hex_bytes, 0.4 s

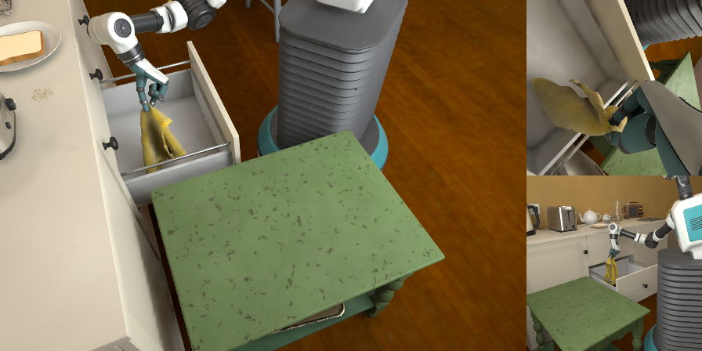R -320 725 793, -18 85 -50, 81 42 41, 0, tips 9 35 125, 17 48 125, 6 45 63, -10 43 56, -22 42 51. Camera 1383, 0 80 60, 100 0 0

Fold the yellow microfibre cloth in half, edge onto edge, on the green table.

73C7E586E81A80483AFFF800800800800800800800800800800800800800800800
